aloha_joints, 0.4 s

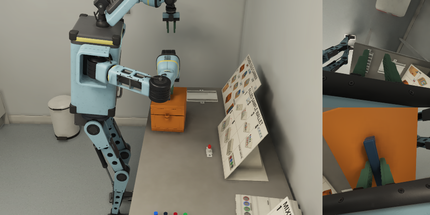R joints 90 35 -82 120 -96 96 4, 359 -117 193, 1 0 -100, -99 17 -1, 17. L joints -18 120 32 97 116 -87 108, 413 443 356, 1 0 -100, 100 -6 1, 32. Torso joints 512. Base. Camera 253 -1684 1036, 3 86 -51, 100 -5 -2
[-0.321, 2.097, 0.557, 1.694, 2.028, -1.525, 1.886, 0.29, 1.562, 0.613, -1.428, 2.097, -1.676, 1.673, 0.070, 0.16, 0.512, 0.000, 0.000, 0.000]

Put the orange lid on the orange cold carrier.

[-0.322, 2.098, 0.557, 1.692, 2.029, -1.525, 1.885, 0.29, 1.552, 0.606, -1.436, 2.084, -1.681, 1.668, 0.064, 0.00, 0.512, 0.000, 0.000, 0.000]
